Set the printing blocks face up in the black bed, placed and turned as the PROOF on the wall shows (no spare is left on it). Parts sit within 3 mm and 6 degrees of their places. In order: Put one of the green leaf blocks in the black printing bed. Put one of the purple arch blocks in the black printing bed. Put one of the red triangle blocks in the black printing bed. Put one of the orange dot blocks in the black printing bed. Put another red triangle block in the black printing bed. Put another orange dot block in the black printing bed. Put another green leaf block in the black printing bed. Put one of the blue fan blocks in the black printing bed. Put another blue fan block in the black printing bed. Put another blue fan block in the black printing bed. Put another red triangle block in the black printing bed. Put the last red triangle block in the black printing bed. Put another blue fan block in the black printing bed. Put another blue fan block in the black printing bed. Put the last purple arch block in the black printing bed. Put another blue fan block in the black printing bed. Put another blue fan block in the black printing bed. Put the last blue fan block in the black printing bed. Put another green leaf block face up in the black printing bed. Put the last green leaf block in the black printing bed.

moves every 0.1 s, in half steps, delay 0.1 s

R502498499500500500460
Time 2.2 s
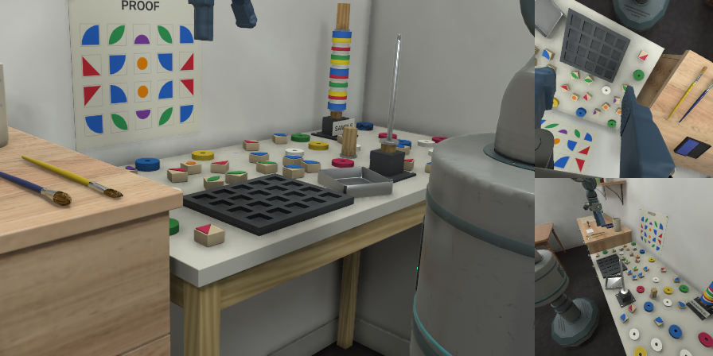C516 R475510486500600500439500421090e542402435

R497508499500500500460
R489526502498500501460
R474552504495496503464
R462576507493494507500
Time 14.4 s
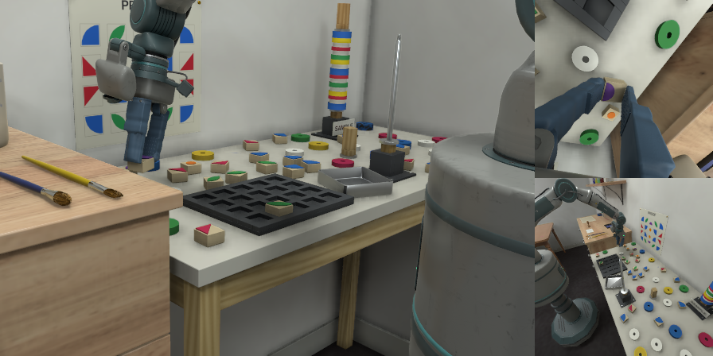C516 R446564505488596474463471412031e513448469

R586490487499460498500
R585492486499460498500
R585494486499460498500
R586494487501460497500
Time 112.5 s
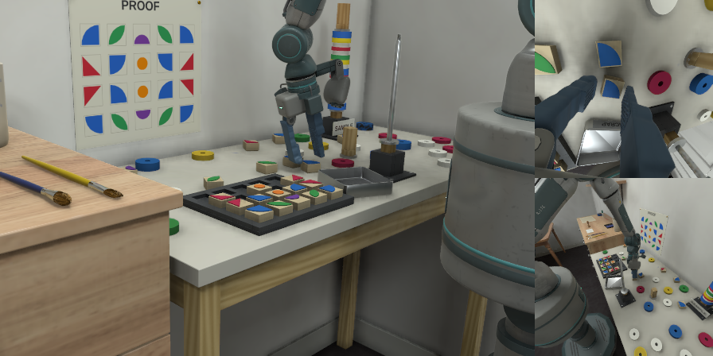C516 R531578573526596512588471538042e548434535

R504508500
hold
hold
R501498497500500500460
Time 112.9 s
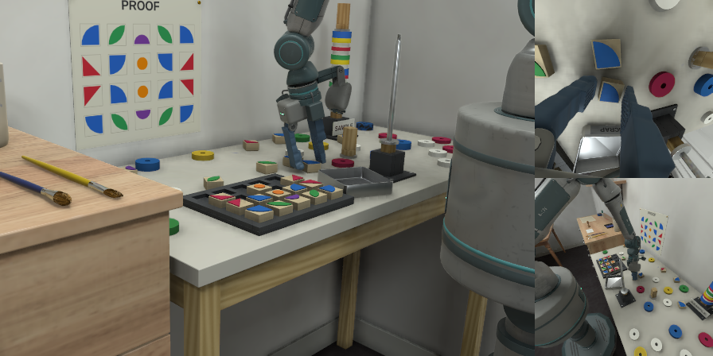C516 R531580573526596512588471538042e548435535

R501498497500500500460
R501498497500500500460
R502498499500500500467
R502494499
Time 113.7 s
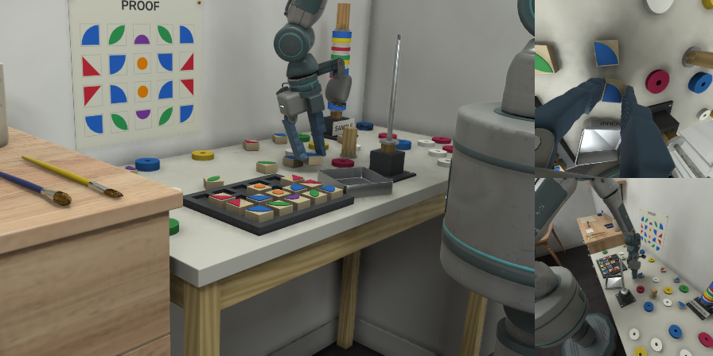C516 R531574573526596512588471538031e549432534

R478440453502522499500
R468460435500532500500
R460478423497538499500
R458486420497540499500
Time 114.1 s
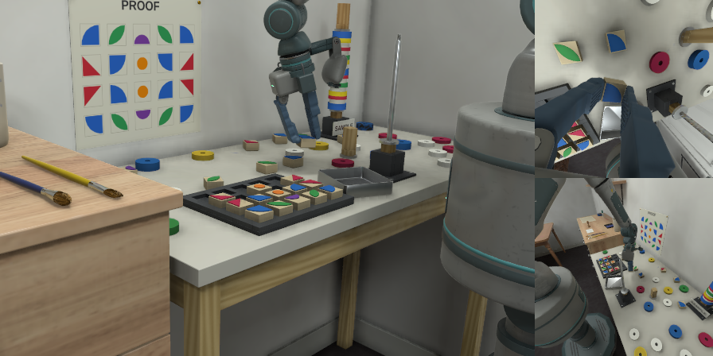C516 R524563561528596507594471519031e550424524

R457492418498540501500
R457494418500540500500
R457494418498540501500
R459496417498540501500
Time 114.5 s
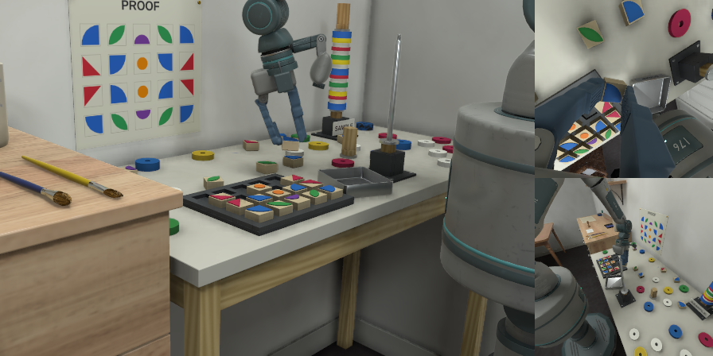C516 R517562546529596500595471495031e546424519

R458498420498540501500
R458500420498540501500
R457502418498540501500
R457502418498540501500
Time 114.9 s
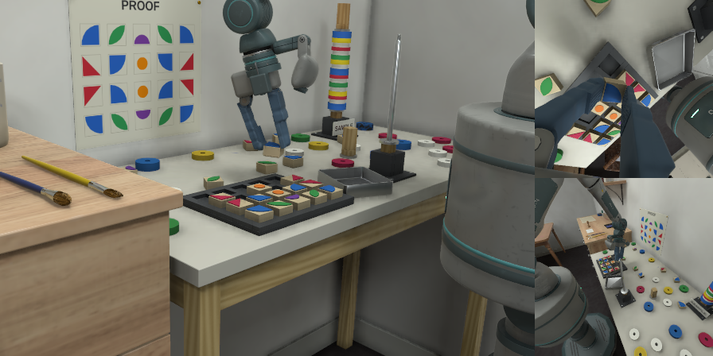C516 R506562527527596490589471466031e541425510

R458504420498540501500
R459508422498540501500
R460514423498538501500
R462520430499536503500
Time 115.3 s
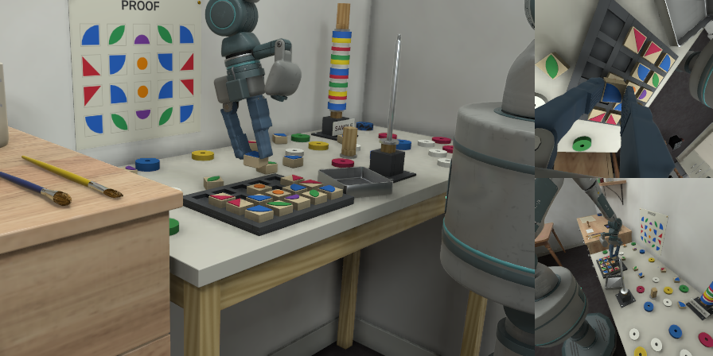C516 R498564513524596484578471445031e538427505

R471528449499528503500
R483532468498518501500
R494522487498508501500
hold
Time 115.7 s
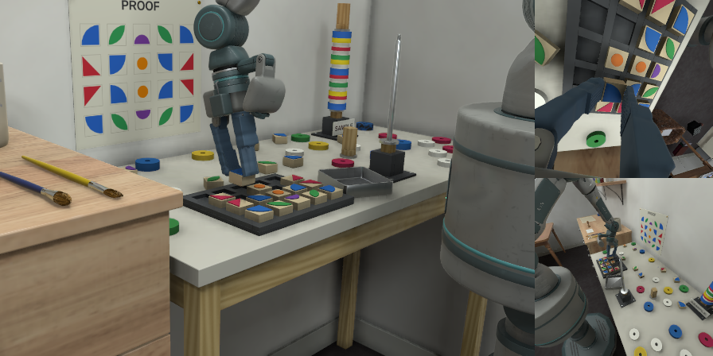C516 R492570503521596479567471432031e532432501

hold
R503496501
R503500501
R503512501500502500500
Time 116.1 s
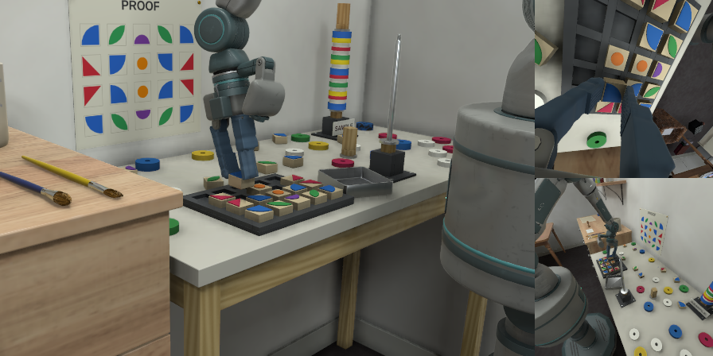C516 R492570503520596479567471432031e532431501

R503524501
R501528502
R501524502
R503518501
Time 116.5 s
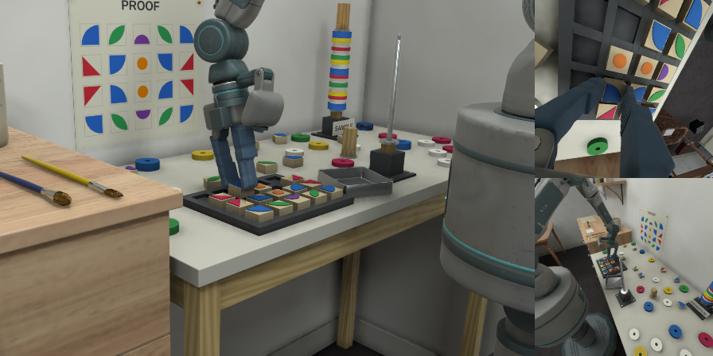C516 R492576503520596479567471432031e530435502

R504512500
R503506501
hold
hold
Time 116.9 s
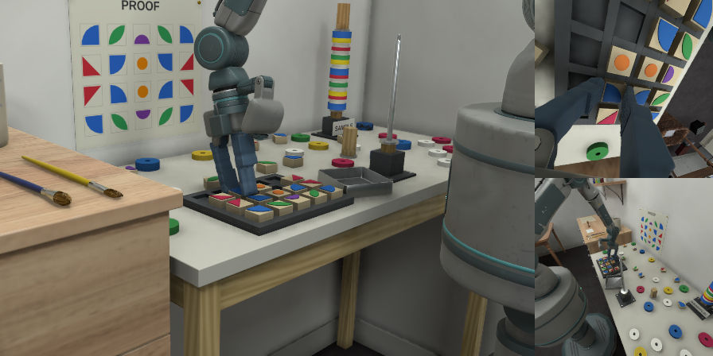C516 R492578503520596479567471432031e529437502

R503498501501502502510
R503498501500502500506
hold
hold
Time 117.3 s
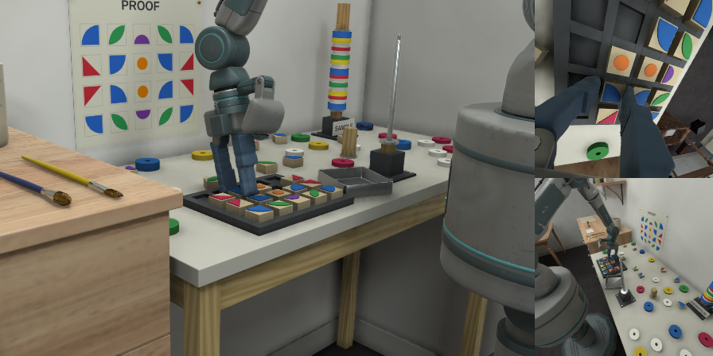C516 R493578503520596479566471431041e529437502

hold
hold
R500496500
R501480502
R501462502501500502505
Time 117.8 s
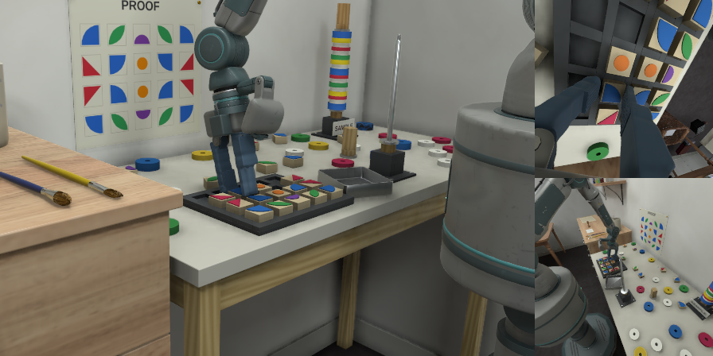C516 R492578503520596479566471431037e529436502

R501448502
R495444503
R472454519503500501500
R445468536504502502500
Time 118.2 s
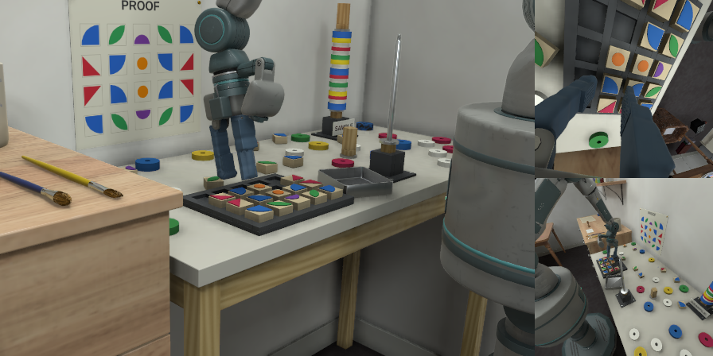C516 R492569504519596479567472431042e533431501

R423482550506504506500
R412490556508504509500
R407496559511504510500
R405500560512504512500
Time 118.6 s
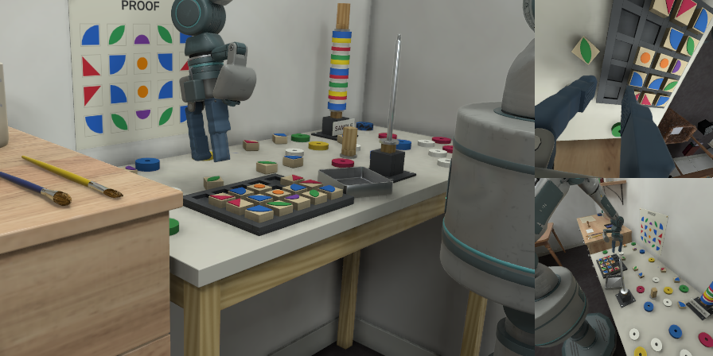C516 R477564513516597483566477429042e531434504

R405502560512504512500
R407504562512504512500
R405508560512506512500
R405512560512506512500
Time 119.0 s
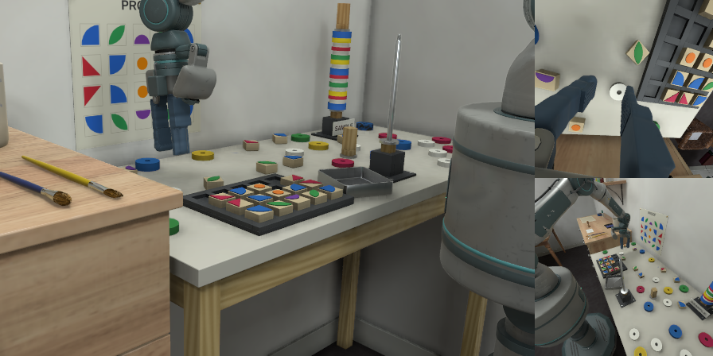C516 R458565525509599490565486425042e525446507

R409518558512504512500
R414524555512504512500
R436530541510504508500
R462534526506502506500
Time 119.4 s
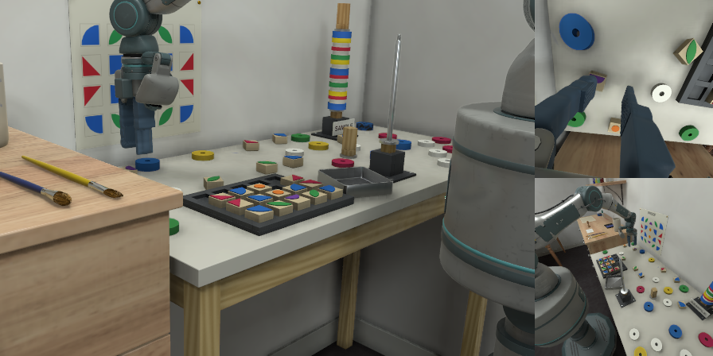C516 R436569538502600498563498422042e517469511

R486526511
R498510504502500503500
hold
hold
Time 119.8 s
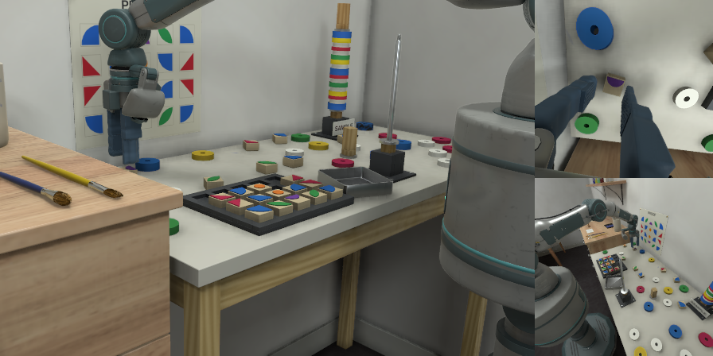C516 R433574541500600500562500422042e517475512

R504512500
R504526500
R504534500
R503526501
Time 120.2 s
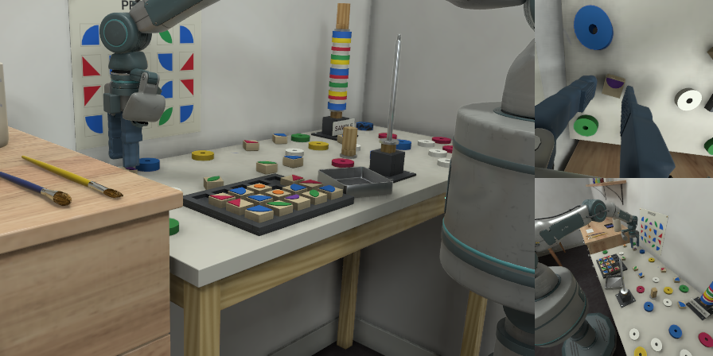C516 R433578541500600500562500422042e516477512

R504518500
R504508500
hold
hold
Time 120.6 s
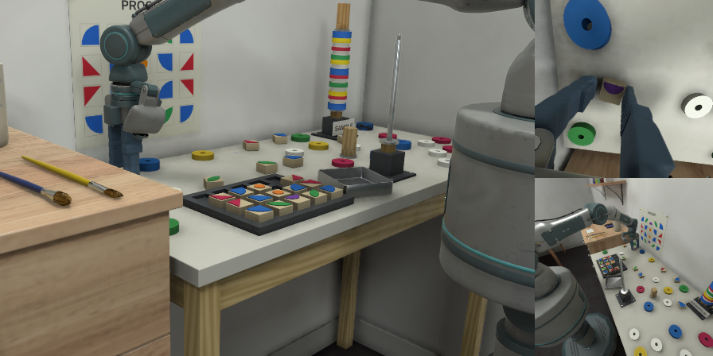C516 R433582541500600500562500422042e516479512

R503496501500502500460
R503496501500502500460
R504498500500500500460
R504498500500500500490
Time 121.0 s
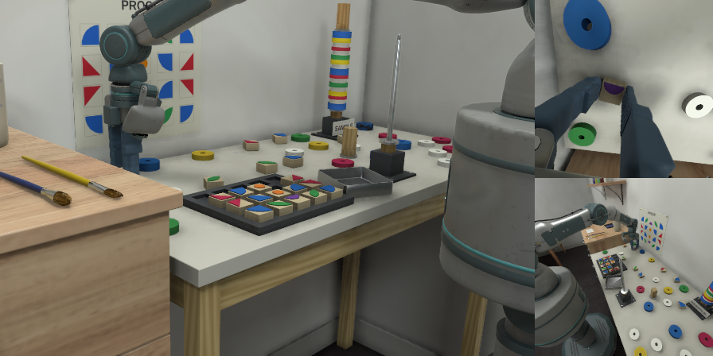C516 R433581541500600501562500421032e516480512

R504498500500500500490
R504498500500500500490
R504486500
R504468500
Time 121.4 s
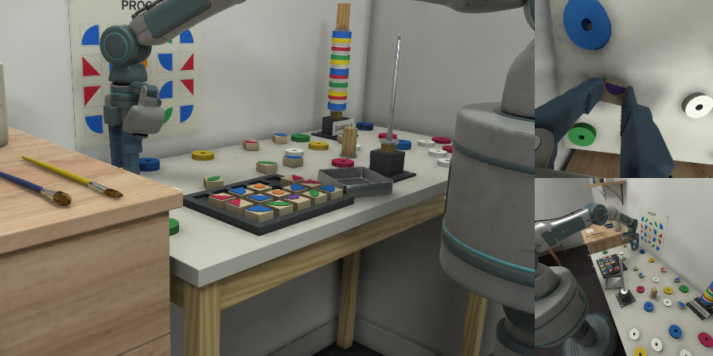C516 R433581541500600500562500421031e516479512

R506446499500502500500
R513430494500508500500
R525434492500516500500
R537450487500526500500
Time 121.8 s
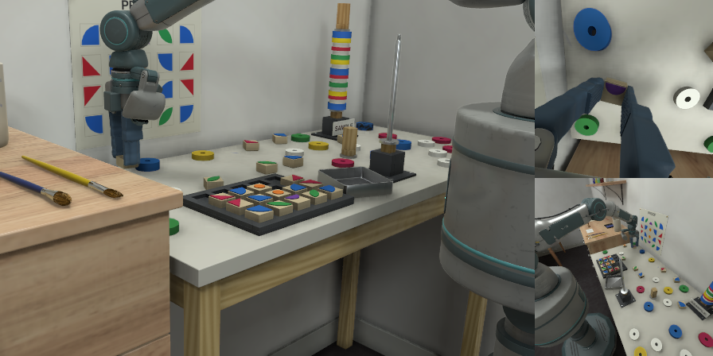C516 R434571540500600501559501419031e518467511

R546470484500534500500
R550482481500538500500
R552488482499538498500
R554492481497538499500
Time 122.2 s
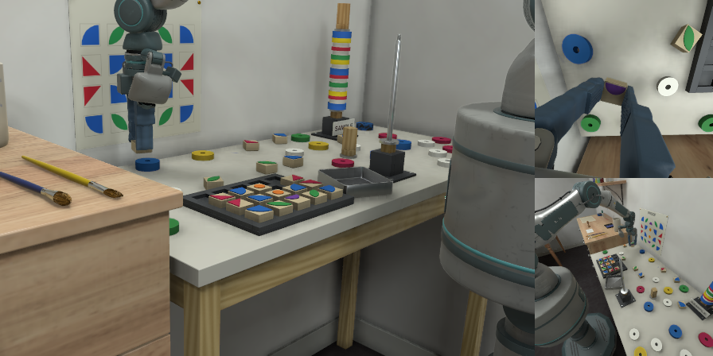C516 R443566537500600501538501407031e522453509

R554492481498538501500
R554494481500538500500
R551494480500538500500
R551496480499538498500
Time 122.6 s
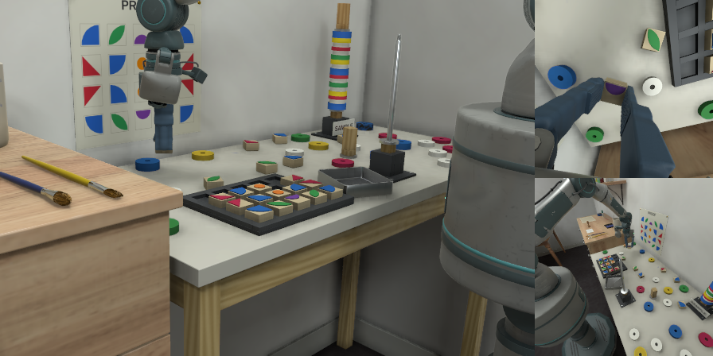C516 R452565533499600500515500401031e526445508

R552496482499538498500
R554496481500538500500
R552498482500538500500
R553498479500538500500
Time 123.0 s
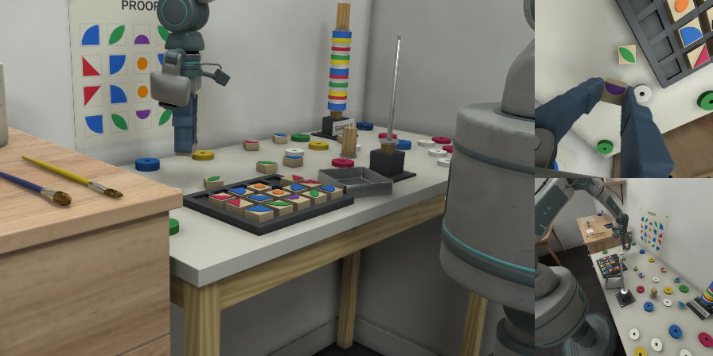C516 R464565529499600500484500401031e531435506

R551500480500538500500
R551500480500538500500
R552502482499538498500
R552502482499538498500
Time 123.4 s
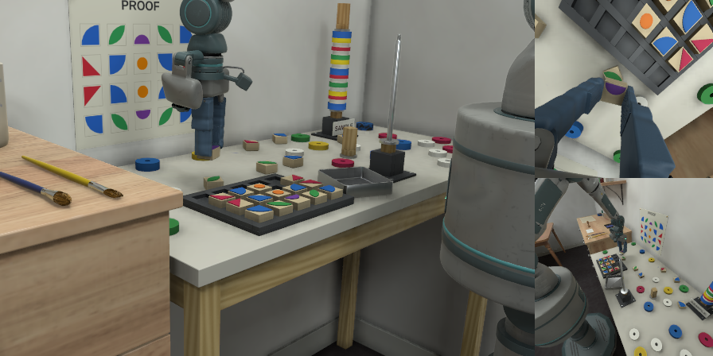C516 R474566525499600500457500409031e535430504

R552506482500538500500
R550512481500536500500
R542520484500532500500
R530528488500524500500
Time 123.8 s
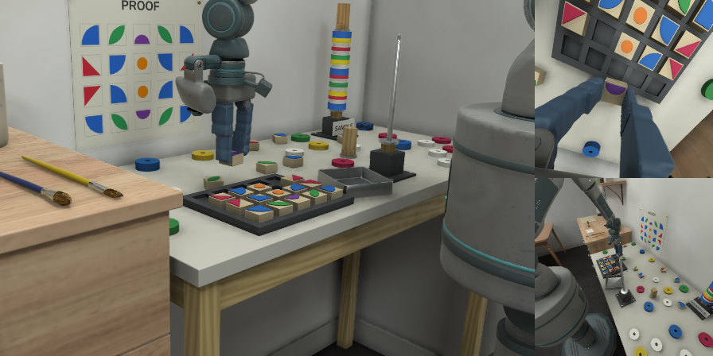C516 R483568521499600500437500422031e537427503

R517526494500514500500
hold
R504500500
hold
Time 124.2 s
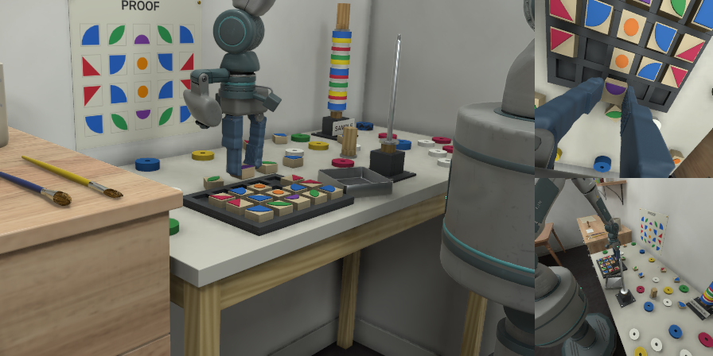C516 R486573520500600500429500430031e535428504

hold
R501512502
R501526502500498500500
R503532501
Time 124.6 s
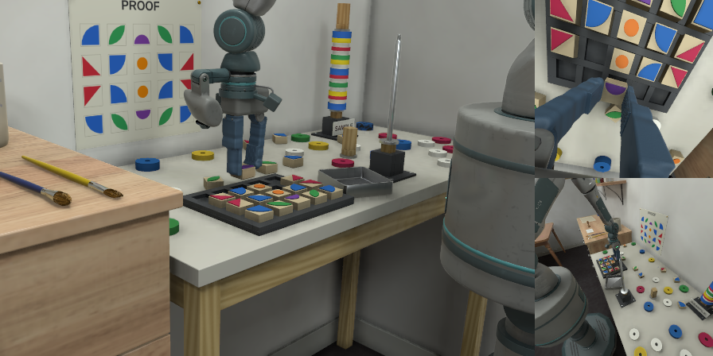C516 R487573520500600500429500430031e535429504

R503524501
R503516501
R503510501
R503506501
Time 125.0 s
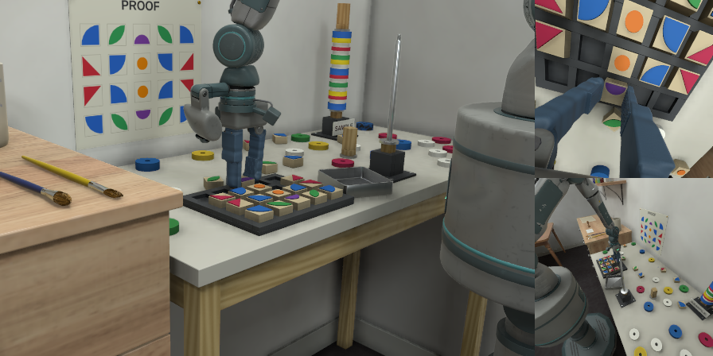C516 R487579520500600500429500429031e532433505

hold
hold
R502498499500500500510
R502498499500500500507
hold
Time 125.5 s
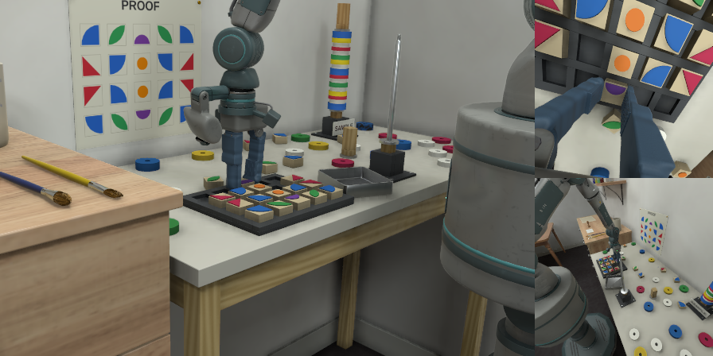C516 R487580520500600500429500429032e532434505

R503498501
R503486501
R502466499
R501450502
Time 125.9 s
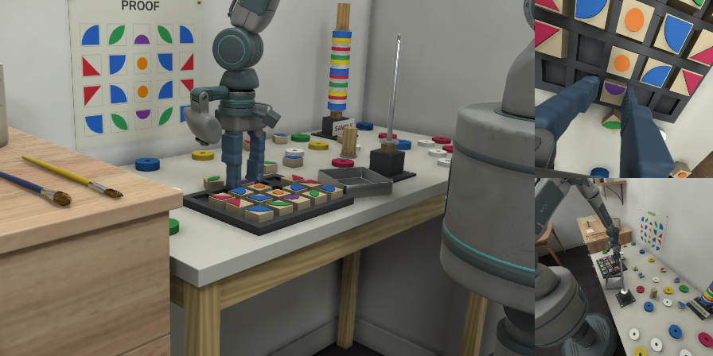C516 R486579520500600500429500429039e533432504

R504444507
R510452531500496500500
R515464563500490500500
R523478591500482500500
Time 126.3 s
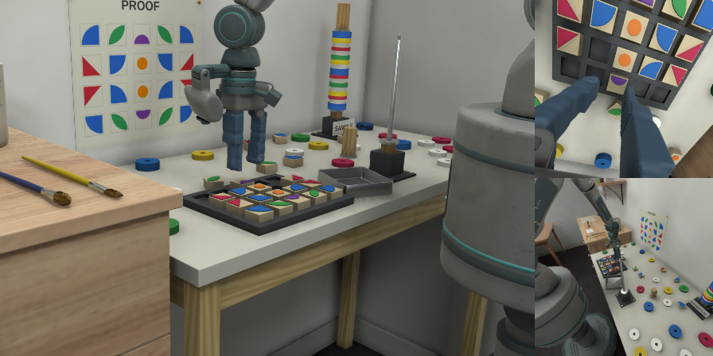C516 R487570522500600500430500429039e537427505

R527484605501476502500
R529488609501474502500
R530490611501474502500
R528494612501472502500
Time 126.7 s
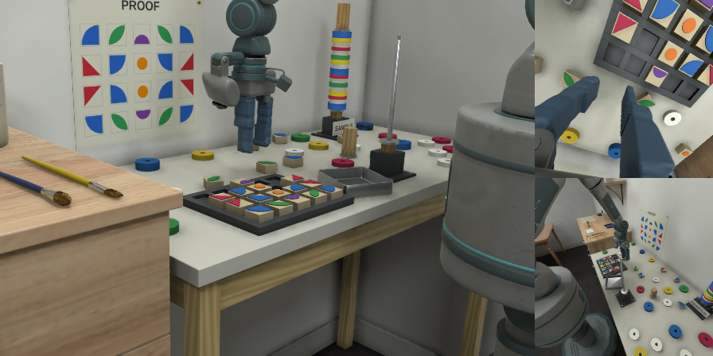C516 R492566542499600500442500419039e543426515

R530494611503472501500
R527496610503472501500
R529496609503474501500
R530498611501474502500
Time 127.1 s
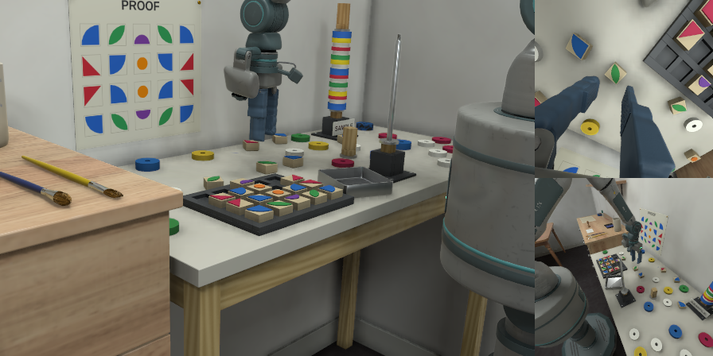C516 R497566565498600500459499409039e547429528

R528498612501472502500
R527500610503472501500
R526502608503472501500
R528502607503474501500
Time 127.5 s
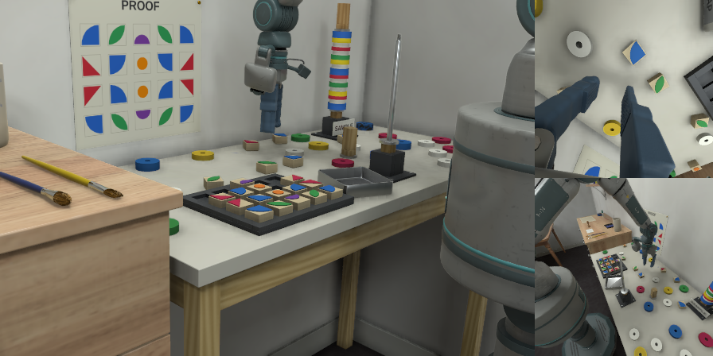C516 R504566591497600500480499402039e553437542

R529504609501474502500
R527504610502472503500
R526506608502472503500
R527510605503474501500
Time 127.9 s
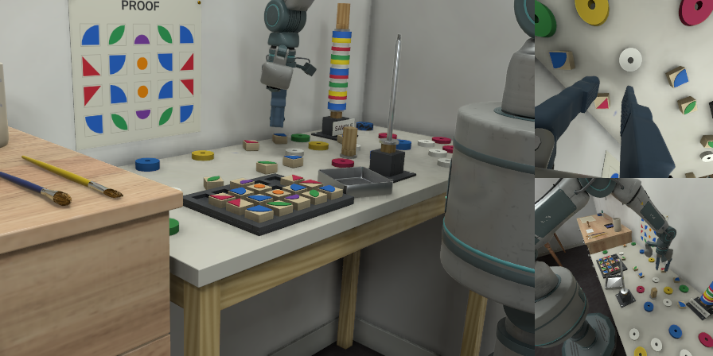C516 R509567611496600499497499400039e557444551

R526516604503474501500
R522524585501478502500
R517530558501484502500
R508526528503492501500
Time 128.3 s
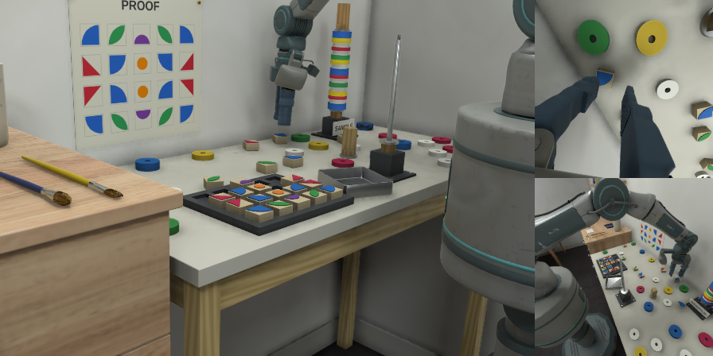C516 R515571634495600498516499401039e561463563

hold
hold
R501496497
hold
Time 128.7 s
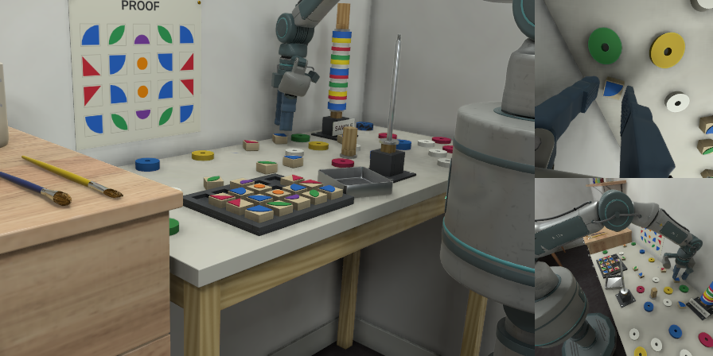C516 R515574636495600499519500402039e561465564

R501506497
R498518497
R497528495500502500500
R497528495
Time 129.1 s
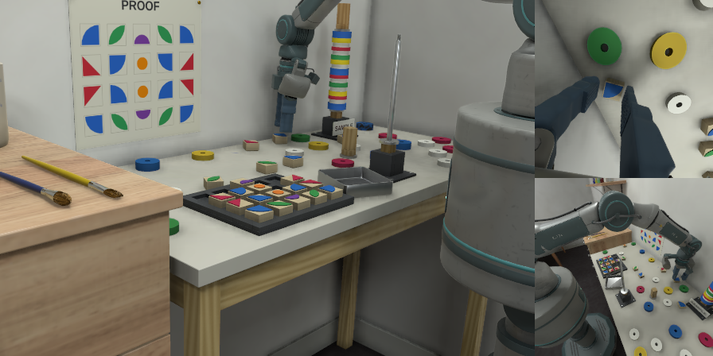C516 R515576636495600499519500402039e561467564

R500522496
R501512497
R499504498
hold
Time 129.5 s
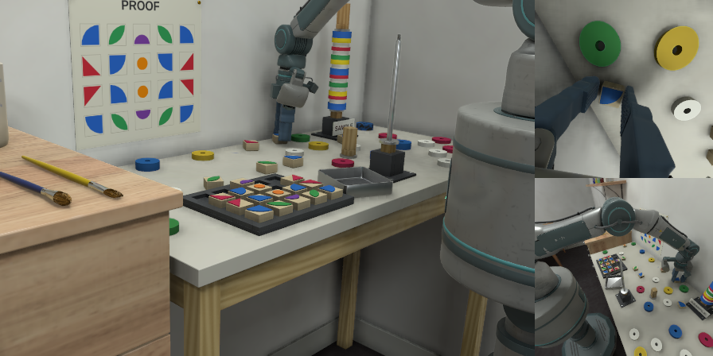C516 R515581636495600499518500402039e560470565

hold
hold
R502496496500500500461
hold
hold
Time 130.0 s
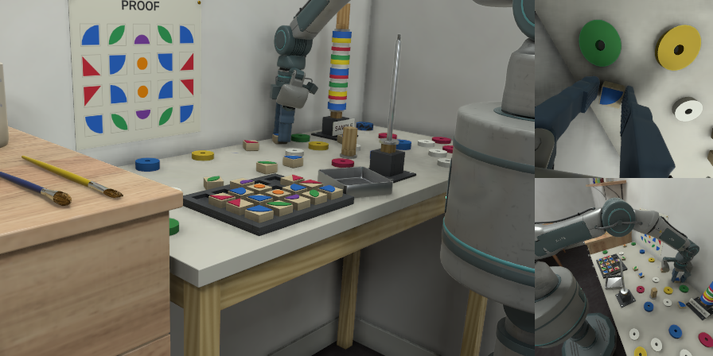C516 R514582636495600499518500402039e560471565

hold
hold
hold
R501486497
R501466497
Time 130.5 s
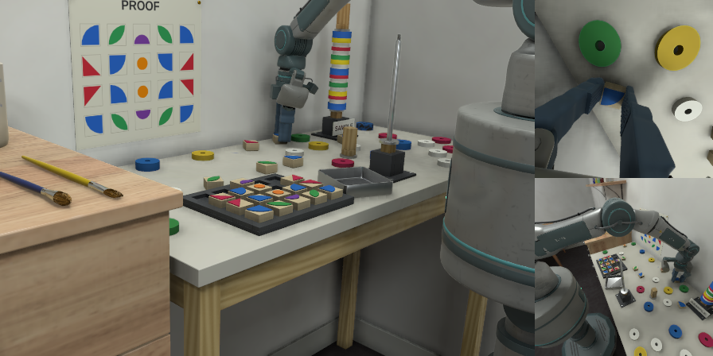C516 R515582636495600499518500402031e560471565

R498444489
R492432475500502500500
R484438447500508500500
R475452417500516500500
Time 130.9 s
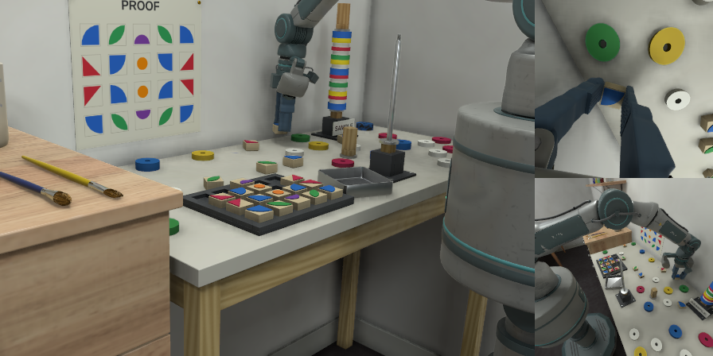C516 R514573634495600499517500402031e561463563

R469468395500522500500
R465478385499524498500
R465486385497524499500
R465490385498522501500
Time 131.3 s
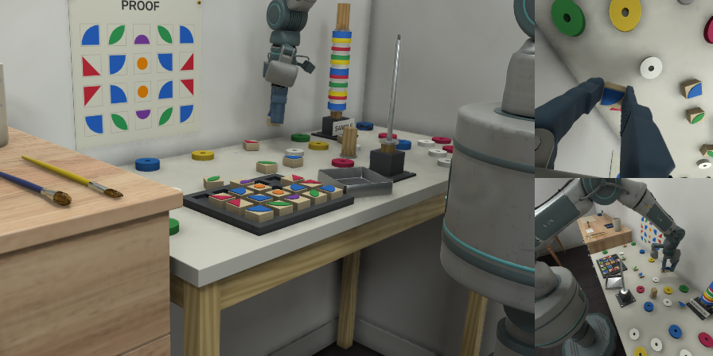C516 R508566615495600501503501400031e557446552

R465492385498522501500
R465492385500524500500
R463494386499524498500
R465494385498522501500
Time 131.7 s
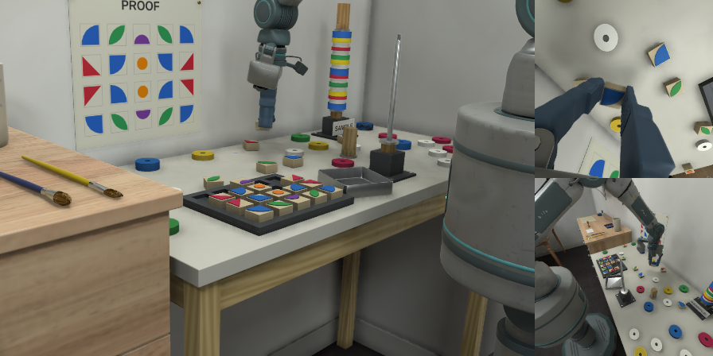C516 R500565592495600501487501401031e552436541

R465496385498522501500
R466496387498524501500
R466498387500524500500
R466498387498524501500
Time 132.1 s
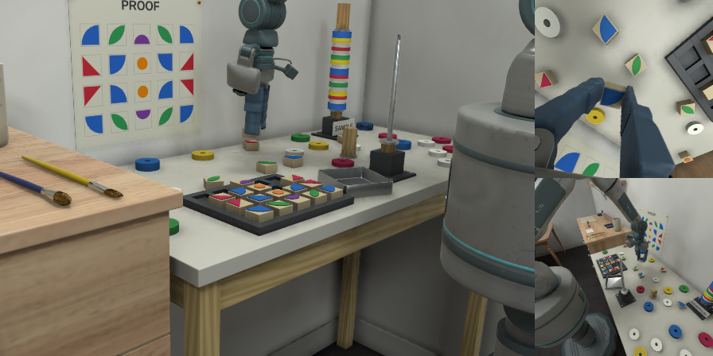C516 R492564566495600502468501405031e546429525

R465498385498522501500
R466500387498524501500
R466502387499524498500
R466502387498524501500
